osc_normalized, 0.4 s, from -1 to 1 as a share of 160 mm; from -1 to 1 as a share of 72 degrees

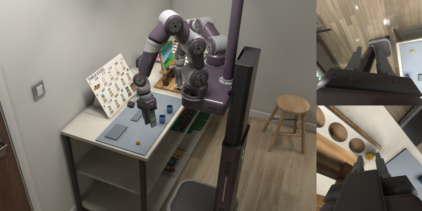R 381 -456 870, 1 0 -100, -77 64 -1, 34. L 193 410 1160, -25 9 -96, 84 -47 -27, 40. Base. Camera -362 1557 2112, 34 -76 -56, -91 -41 0

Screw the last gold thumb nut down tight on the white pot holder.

[-0.002, 0.000, 0.103, 0.003, 0.001, 0.011, 0.29, 0.000, 0.000, 0.000, 0.000, 0.000, 0.000, 0.15, 0.000, 0.000, 0.000]
